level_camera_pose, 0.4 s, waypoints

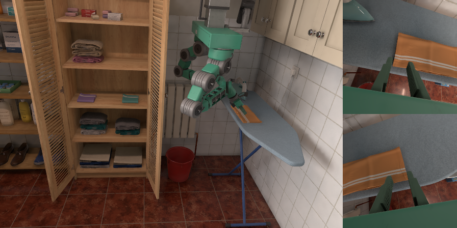R 563 750 1601, 65 76 6, 9 0 -100, 36. L 535 749 1842, 64 76 6, 9 0 -100, 36. Base. Camera 1705, 3 44 90, 100 -6 0
R641687650565576506509500400036 L634687710564576506509500400036 B500500500

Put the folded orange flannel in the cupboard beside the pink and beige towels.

R655691651532595503509500400036 L648691713532595503510500400036
